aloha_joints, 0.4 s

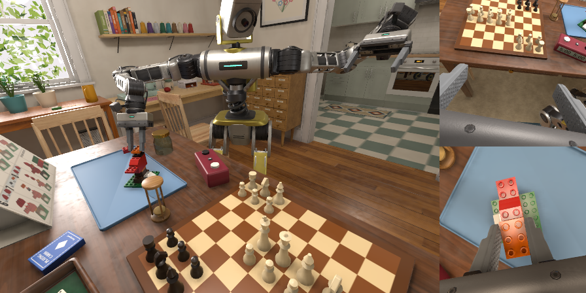R joints 67 75 -73 123 -114 70 42, 435 -298 132, 40 5 -91, 13 -99 0, 31. L joints 102 126 -71 115 -46 80 -45, 266 434 352, 62 -50 -61, -65 -76 -4, 110. Torso joints 360. Base. Camera 986 155 428, -87 -23 -43, -23 97 -6
[1.772, 2.195, -1.234, 2.014, -0.810, 1.403, -0.786, 1.00, 1.173, 1.312, -1.278, 2.140, -1.981, 1.226, 0.741, 0.28, 0.360, 0.000, 0.000, 0.000]

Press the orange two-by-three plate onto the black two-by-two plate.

[1.772, 2.195, -1.234, 2.014, -0.810, 1.402, -0.786, 1.00, 1.155, 1.306, -1.287, 2.135, -2.003, 1.209, 0.749, 0.00, 0.360, 0.000, 0.000, 0.000]
